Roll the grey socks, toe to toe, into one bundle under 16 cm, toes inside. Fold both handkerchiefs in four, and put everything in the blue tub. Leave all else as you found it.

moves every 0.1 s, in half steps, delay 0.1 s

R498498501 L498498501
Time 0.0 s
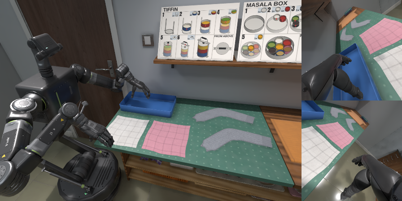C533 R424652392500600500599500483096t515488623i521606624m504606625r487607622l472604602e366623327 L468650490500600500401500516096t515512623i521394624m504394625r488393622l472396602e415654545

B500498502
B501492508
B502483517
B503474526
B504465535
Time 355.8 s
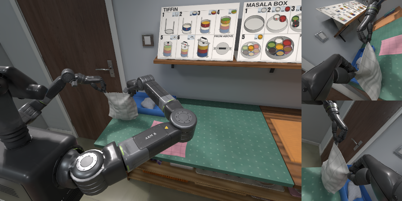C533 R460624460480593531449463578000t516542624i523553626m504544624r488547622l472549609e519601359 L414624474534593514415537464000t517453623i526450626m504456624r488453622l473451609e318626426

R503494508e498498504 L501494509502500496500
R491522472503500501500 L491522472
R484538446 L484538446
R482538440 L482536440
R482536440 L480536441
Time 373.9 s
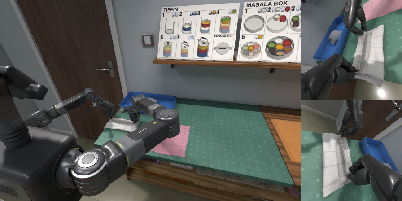C533 R458677455506599492446510584000t516542624i523553626m504544624r488547622l472549609e508611374 L413677471491599496409490461000t517452622i527449626m504456624r488453622l473451609e329638424

hold
hold
hold
hold
hold
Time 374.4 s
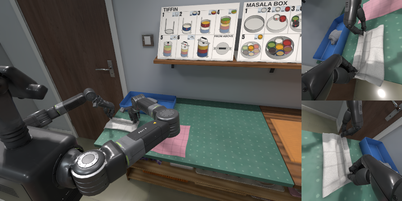C533 R458677455506599492446510584000t516542624i523553626m504544624r488547622l472549609e508611374 L413677471491599496409490461000t517452622i527449626m504456624r488453622l473451609e329638424

hold
hold
hold
hold
hold
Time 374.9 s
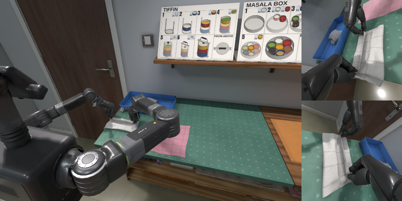C533 R458677455506599492446510584000t516542624i523553626m504544624r488547622l472549609e508611374 L413677471490599496409490461000t517452622i527449626m504456624r488453622l473451609e329638424

hold
hold
hold
hold
hold
hold
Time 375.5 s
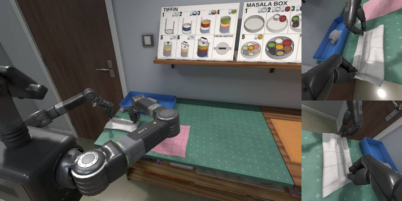C533 R458677455506599492446510584000t516542624i523553626m504544624r488547622l472549609e508611374 L413677471490599496409490461000t517452622i527449626m504456624r488453622l473451609e329638424

hold
hold
hold
hold
hold
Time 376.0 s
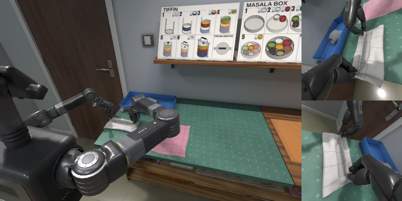C533 R458677455506599492446510584000t516542624i523553626m504544624r488547622l472549609e508611374 L413677471491599496409490461000t517452622i527449626m504456624r488453622l473451609e329638424

R501496509 L502498506
R502496518497498499500 L503498515
R502498525 L504496521499500503500
R502498525 L503496519
L503496512
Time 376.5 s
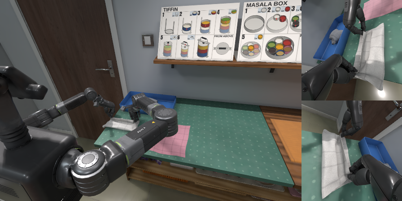C533 R458677458506599490446511583000t516542624i523553626m504544624r488547622l472549609e505612376 L413677474490599496409489461000t517452622i527449626m504456624r488453622l473451609e332637425

R501496504
hold
hold
hold
hold
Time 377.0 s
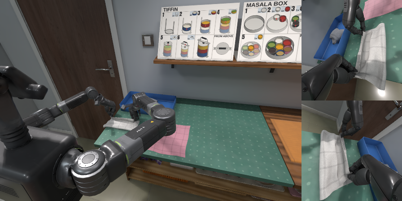C533 R458677460506599490446511583000t516542624i523553626m504544624r488547622l472549609e504612377 L414677475489599496409488461000t517452622i527449626m504456624r488453622l473451609e333636425

hold
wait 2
R499496498t502517493i497486495m500500499r500502500l500502500 Lt500488494i493512495m500500499r499498501l499498500
R500496500499500498500t500502498i498500499m499512502r500509500l498510501 L499496498t499504499i495501499m500488502r499488501l498491501
R500494500t500484500i499515500m499526502r499519501l499521501 Lt499522502i496484500m500476503r499478501l498479501
Rt500477501i499519500m499525503r500521501l500522500 L499494498t499529503i500478500m500473503r499477500l500478500
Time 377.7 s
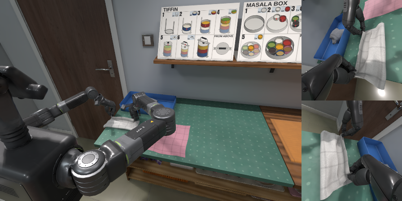C533 R458677460506599490446512583000t515542624i523554627m504547624r488550622l472552609e504612377 L414677475489599496409488461000t516452622i523447627m504455623r487449622l472448610e333636425

R501494497t500477501i499520499m500514499r501514500 Lt499530503i498479499m500479501r501486499
R501492497501500502500t500488500i499510499m501508499r501510499l501509499 L499490498501500497500t499513500i499489498m500489499r501492499l501491499
R504476502505494504500t500497500r500506499l501505499e505490497 L496476505504508488500t500503500i499498499m500496500l501495499
R503460505508490504500m500504500 L491458511507518478500
R487452499508484504500l501501500 L483456511508520473500
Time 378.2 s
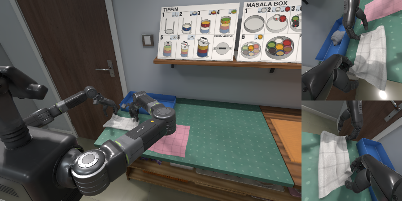C533 R459675461506599491445511583040t515519624i521575626m504573625r488573622l472576609e504611377 L414675476492600496408491462042t515482624i521425625m504426625r487426622l472424609e332636425

R464458485504480502500 L480464506508520473500i500501500e463504491
R445468474502478499500 L478476503507516474500e465508490
R431474469499476498500 L479480502505516475500
R425478466496476498500 L478486500504516473500
R426478468496476498500 L477488498504516473500
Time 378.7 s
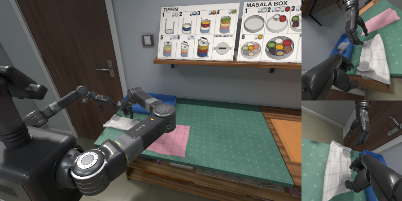C533 R448666457506600495430508571040t515519624i521575626m504574625r488575621l473577609e504608377 L410667478516599503404516479040t515481625i521426625m504426626r487425622l472423609e323638423

R424480469497476495500 L476492499504514473500
R424486471497476495500 L476494497504514473500
R420492474496476493500e458488535 L475498495505516471500
R422498477496478493500e454490535 L477504494502518470500
R422502480494478492500e448492537 L478510493501516473500
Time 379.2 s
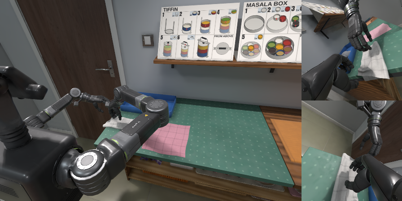C533 R430663450512599493418513555040t515519624i521575626m504574625r488575621l473577609e498606383 L405665478539592503408539492040t515481625i521426625m504426626r487425622l472423609e317644418

R423504481494480492500e446498534 L482510491501516473500
R434506484496482493500e449500531 L483512489502514477500
R448504487497486495500 L487508492501512483500
R471502493498492497500 L494504494499506491500
L499500496
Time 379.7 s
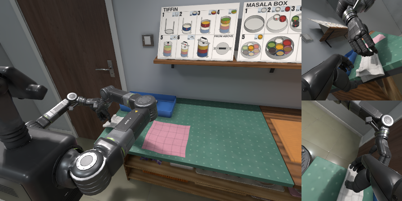C533 R414664446519598492412520542040t515519624i521575626m504574625r488575621l473577609e486604391 L401668476556583498417556503040t515481625i521426625m504426626r487425622l472423609e317650414

R501498497
hold
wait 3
R503498498
hold
hold
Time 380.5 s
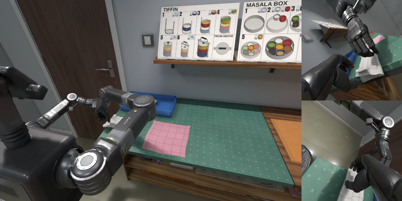C533 R413664446519598492411521541040t515519624i521575626m504574625r488575621l473577609e484604391 L401668476556583497417556503040t515481625i521426625m504426626r487425622l472423609e317651414

hold
R490506507502492492500t500497500i500502500m500503500r500503500l500502500 L498508501499504496500t500502500i500498500m500498500r500498500l500498500
R478514514504482481500t500492500i500508500m500508500r500508500l500506500 L498518504497508492500t500507500i500493500m500493500r500493500l501495500
R467520519505478475500t500490500i500509500m500510500r500510500l500507500 L497526507495510489500t500507500i500493500r500493500
R468520521505478475500m500507500 L497526507493508490500l500496500
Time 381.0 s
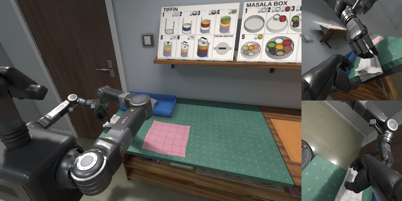C533 R411666448527596495410527535050t515515625i521580626m504580625r487580621l473581609e480604393 L401670476559581495420559505048t515485625i521421625m504421626r487421622l473420609e319651414

R470520520505478475500l500504500 L499526506494508492500l499497500
R472522519507478474500l500503500 L502526503496508493500
R477526515506480477500e433524515 L506526501496508491500l500499500
R480532513506482479500e442538510 L510528501496506491500
R486538507503486483500e453546505 L518530495496504493500
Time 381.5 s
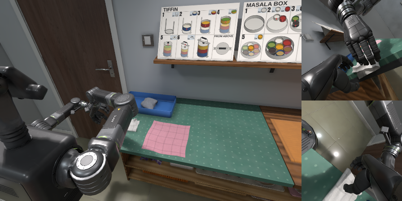C533 R405672454546588505413545521060t515509624i521584626m504584625r487585621l472587609e463605399 L401677478565575487425566507054t515488625i521419625m504419626r487418622l472416609e327651417

R492538503503488486500e465542502 L524526493497502495500
R502534499502492492500e481538500 L531522489498502497500
R508528497501494494500e493532497 L536514488
R514520496e505526497 L539506486
R514514493e511522495 L541502485500500500500
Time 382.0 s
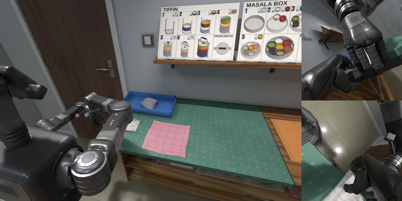C533 R404680455553584510416552515060t515509624i521584626m504584625r487585621l473587609e456615399 L407683477567572484428569507054t515488625i521419625m504419626r487418622l473416609e336651418

R514510493e514520496 L536500486
R513508494e511518495 L533496488
R511506495e507514496 L521496491
hold
hold
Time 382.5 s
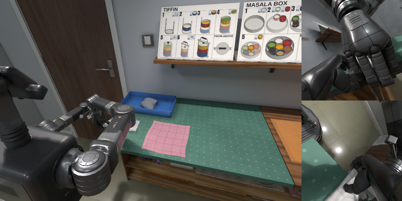C533 R407683454554584510416552515060t515509624i521584626m504584625r487585621l473587609e459619398 L415683474567572484428569507054t515488625i521419625m504419626r487418622l473416609e339653417

hold
L501498497
hold
hold
L502498496
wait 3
Rt500505500i500496500m500495500r500495500l500495500 L502496496t500495500i500505500m500506500r500505500l500506500
R501496497 L501494497
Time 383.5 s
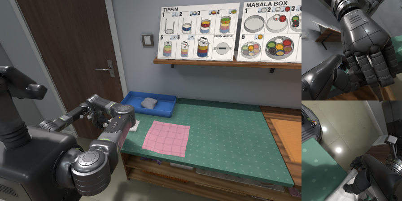C533 R407683454554584510416552515060t515509624i521584626m504584625r487585621l473587609e459620398 L415684474567572484428569507054t515488625i521419625m504419626r487418622l473416609e339652417

Rt500505500i500495500m500495500r500495500l500496500 L501494497t500495500i500505500m500506500r500505500l500506500
R502494499t500504500i500495500m500495500r500495500l500496500 Lt500496500i500505500m500506500r500505500l500506500
Rt500504500i500495500m500495500r500495500l500496500 L501494497t500496500i500505500m500506500r500505500l500506500
R502494499t500504500i500494500m500495500r500495500l500496500 L501494497t500496500i500505500m500506500r500505500l500506500
Rt500504500i500494500m500495500r500495500l500496500 L501494497t500495500i500505500m500506500r500505500l500505500
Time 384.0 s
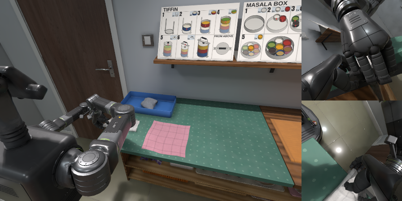C533 R407683454554584510416552515047t515515624i521577626m504577625r488578621l473580609e459619398 L415683474567572484428569507040t515482625i521426625m504427626r487425622l472425609e339652417

Rt500504500i500494500m500495500r500495500l500496500 Lt500495500i500505500m500506500r500505500l500505500
R501496497t500504500i500494500m500495500r500495500l500496500 L501494497t500495500i500505500m500506500r500505500l500505500
Rt500504500i500494500m500495500r500495500l500495500 L499494498t500494500i500505500m500506500r500505500l500505500
R501494497t499505500i500494500m500495500r500495500l500495500 L498494497t500494500i500505500m500506500r500505500l500505500
Rt499505500i500494500m500495500r500495500l500495500 L496494498t500494499i500505500m500506499r500505500l500505500
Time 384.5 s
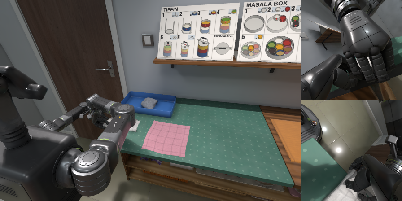C533 R407682454554584510416552515032t516521625i521567626m504569625r488569621l472573609e459619398 L415682474567572484428569507023t515474625i521434625m504437626r487434622l472434609e338652417

Rt500505500i500494500m500495500r500495500l500495500 Lt500494500i500505500m500507499r500505500l500505500
R502496499t500505500i500494500m500495500r500495500l500495500 L497496499t500495500i500505500m500507499r500505500l500505500
Rt500505500i500493500m500495500r500495500l500495500 Lt500496500i500505500m500507499r500505500l500505500
R502494499t500506500i500493500m500495500r500495500l500494500 L497496499t500494500i500506500m500502499r500506500l500505500
Rt500506500i500493500m500495500r500495500l500494500 Lt499493499i500506499r500506500l500505500
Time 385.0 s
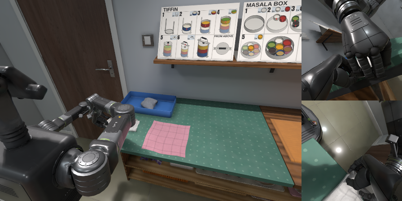C533 R407682454554584510416552515016t515529625i521558626m504561625r488561622l472565609e459619398 L414682474568572484428569507011t516468625i521441626m503442627r487441622l472442609e338652417

R501496497t500506500i500493499m500495500r500495500l500494500 L496496498t499492499i500508499r500506500l500505500
R501496497t500506500i500493498m500494500r500495500l500494500 Lt499492499i500506499r500506500l500505500
Rt500507499m500494499r500495500l500494500 L499496498t500494498i499505498m501504498l501502500
Rt500508499i500496499m500494499r500495500l501494500 L499494498t501487496i499508497m501506498r500504499l501502500
R503496498t500509499i500498499m500494499r500495500l501494500 Lt502480492i499512495m501507497
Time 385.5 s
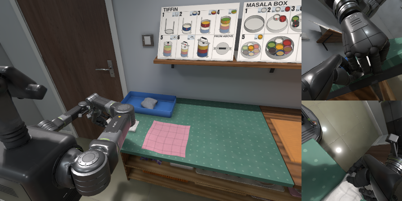C533 R407681455554584510416552515004t515534625i521552626m504554626r487554622l472555610e459619398 L413681474568572484428569507003t515463625i521445626m504444626r487449623l472449609e337652417

Rt500504499m501494500r500495500 Lt502478491i499513495m500506498
Rt501509497i499494498m501498499 L501496497
Rt502516495i498488496m501497498
Rt503523491i498485494m500495496
Rt502522491i498484494
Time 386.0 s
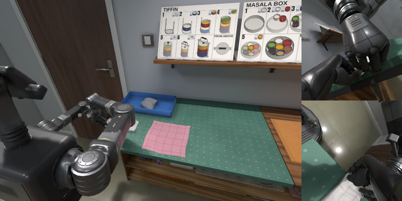C533 R407681455554584510416552515000t515538625i522553626m504550626r487547622l473549610e459618398 L413681475567572484428569507000t515460624i522445626m504447625r487452621l473450609e337652417

R503498498
R503498498
hold
hold
R502478499504502514500t504523490i501483493m501494497 L500478500502500503500t502477491i498514495m500505498
R502456499506502527500t504524490 L498456501502500506500t502477490i498515494
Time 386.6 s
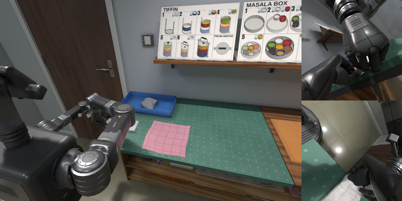C533 R407681454553584510416552515000t513540624i518552626m503550625r487547622l473549610e459618398 L413681475567572484428569507000t515460624i521445626m504447625r487452621l473450609e337652417

R502440499508502538500 L497440502501500509500
R499438498507502539500 L496440501501500512500m501506498r500501500l500501500
R498442501507502539500 L495442503502498511500t503476490e476476514
R498444504505502537500 L494444506502496511500
R497446507507504539500 L494446509502496511500
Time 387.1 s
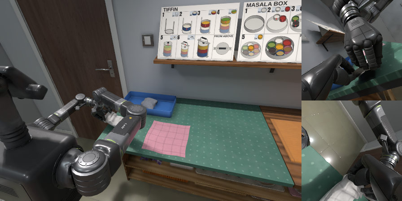C533 R406668455526595515405523519000t513540624i519552626m503550625r487547622l473549610e472619395 L412668476561577485423563507000t514461625i519446626m504448625r487453621l473451609e332649419

R498446508507504539500e537510483 L494444509502496511500
R498448508505504540500 L494446509502494511500
R497450507504504538500 L494446509502494511500
R499454506503504534500 L494452509502496511500
R499460506504504528500 L494458506501498509500
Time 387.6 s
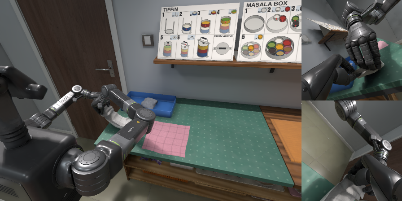C533 R404656458495598518403491522000t513540624i519552626m503550625r487547622l473549610e481622391 L410656478555583489417555505000t514461625i519446626m504448625r487453621l473451609e327642422

R501474502503502519500 L497472502502498506500
R500488500 L500486500
hold
hold
hold
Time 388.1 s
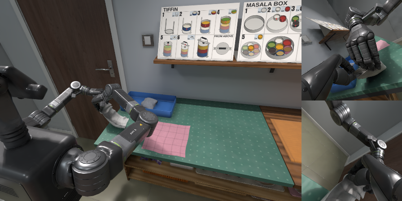C533 R403651459485597520405480523000t514540624i519552626m503550625r487547622l473549610e484625389 L409652480552585490415552504000t514461625i519446626m504448625r487453621l473451609e327639423

hold
R489478505501500509500 L488478508501498502500
R477460515502502518500 L476458518501496502500
R468446524505504526500 L466442528502496503500
R467448527503504527500 L464446529502494503500m500506497
R467452529503502529500 L462450533502492503500
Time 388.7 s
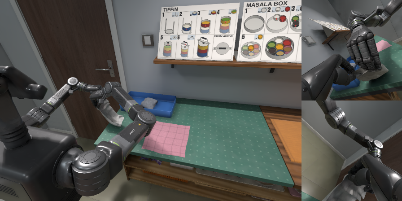C533 R399646462476595522407471524000t514540624i519552626m503549625r487547622l473549610e481625390 L405646483551586491414551503000t514461625i519446626m504448625r487453621l473451609e326635425

R464462533503498529500 L458460535502490503500
R465480538504496528500 L454476540502486503500i500515494
R466494539503494527500 L454492543501484504500
R470506534502494521500 L459504536501484504500
R478506524503494515500 L470504527501488502500
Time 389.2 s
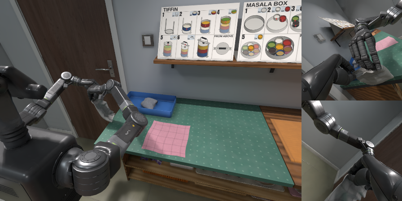C533 R389638472453585523417448521000t514540625i519552626m503549625r487547622l473549610e470628393 L393639493549587497413549494000t514461625i519446626m503448625r487453621l473451609e324628426

R488504511501496509500 L484500513503492501500
hold
hold
hold
L502498499
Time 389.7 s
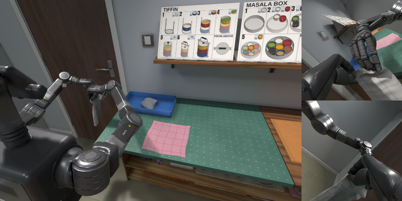C533 R387639475448582522420444519000t514540625i519552626m503549625r487547622l473549610e464629394 L390639496548588501413548491000t514461625i520446626m503448625r487453621l473451609e322628426

hold
hold
hold
hold
B502500499
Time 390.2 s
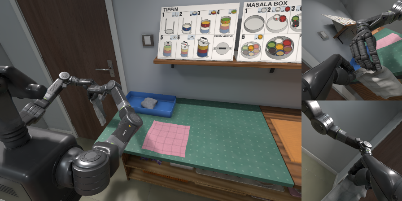C533 R387639475448582522420444519000t514540625i519552626m503549625r487547622l473549610e464629394 L390639496548588501413548491000t514461625i520446626m503448625r487453621l473451609e322628426

B511500496
B523501491
B535501487
L506504506498500501500 B545502483
L504500502 B551502481
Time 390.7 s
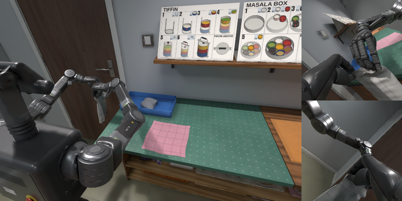C533 R394639485448582524420444521000t514540625i519552626m503549625r487547622l473549610e467629401 L397639506548588499413548493000t514461625i520446626m503448625r487453621l473451609e327628436

B552502480
B549501482
B544501484
B533501487
B521501491
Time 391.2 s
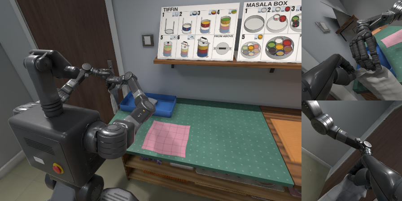C533 R411640510450582527422444527000t514540625i519552626m503549625r487547622l473549610e480629420 L417640531548588496412548498000t514461625i520446626m503448625r487453621l473451609e341628465

hold
hold
hold
hold
hold
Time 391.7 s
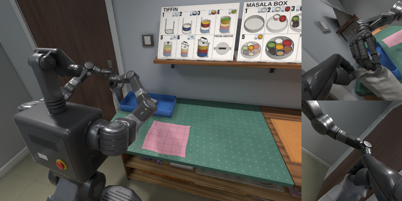C533 R413639512450582528422444527000t514540625i519552626m503549625r487547622l473549610e483630424 L419638532548588496412548500000t514461625i520446626m503448625r487453621l473451609e344628470

hold
hold
hold
hold
hold
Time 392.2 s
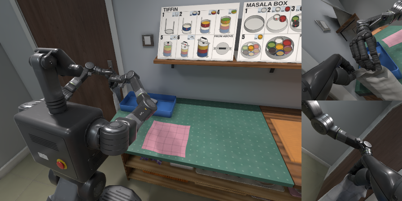C533 R414639512450582528422444527000t514540625i519552626m503549625r487547622l473549610e482630424 L419639533548588495412548499000t514461625i520446626m503448625r487453621l473451609e345628471

hold
R501498497
hold
hold
hold
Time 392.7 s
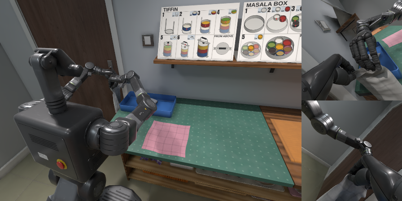C533 R414639513450582528422444527000t514540625i519552626m503549625r487547622l473549610e482629424 L419639533548588495412548499000t514461625i520446626m503448625r487453621l473451609e345628471

hold
hold
hold
hold
hold
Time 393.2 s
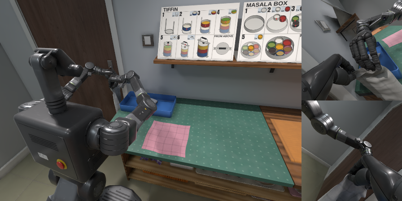C533 R414639513450582528422444527000t514540625i519552626m503549625r487547622l473549610e482629424 L419639533548588495412548499000t514461625i520446626m503448625r487453621l473451609e345628471

hold
hold
hold
R507498500 L508492497
R514498503 L512488497
R513498501e502490503 L512488497
